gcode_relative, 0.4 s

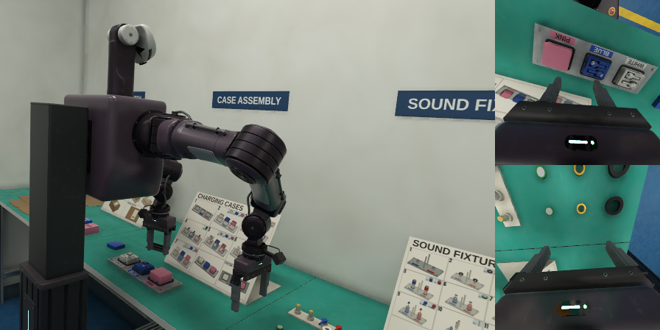R 247 -381 83, 0 0 -100, -100 -2 0, 110. L 237 36 98, -1 -1 -100, -22 98 -1, 62. Base. Camera -442 -917 550, 76 64 -12, 65 -75 8

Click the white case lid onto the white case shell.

T1 G91 G1 X0.0 Y0.4 Z0.2
T2 G91 G1 X54.9 Y88.6 Z22.9 A0.0 B0.8 C30.9 S61.9
